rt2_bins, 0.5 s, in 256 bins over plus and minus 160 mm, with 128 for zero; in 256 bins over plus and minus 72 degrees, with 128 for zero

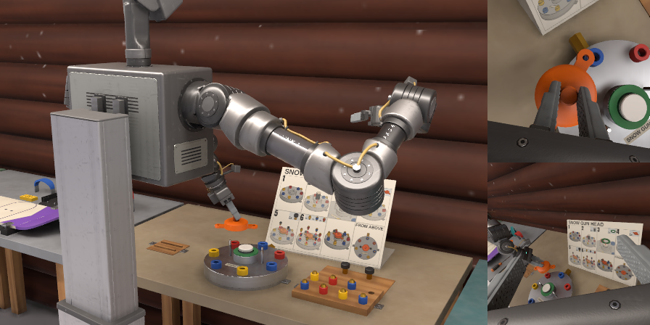R 434 -472 535, 60 76 -23, 76 -64 -14, 110. L 491 47 157, 40 -29 -87, -60 -80 -1, 21. Base. Camera -961 -1136 788, 76 60 -23, 62 -79 -1

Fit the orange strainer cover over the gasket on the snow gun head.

0 128 128 128 128 128 128 0 80 62 134 128 128 87 225 128 128 128
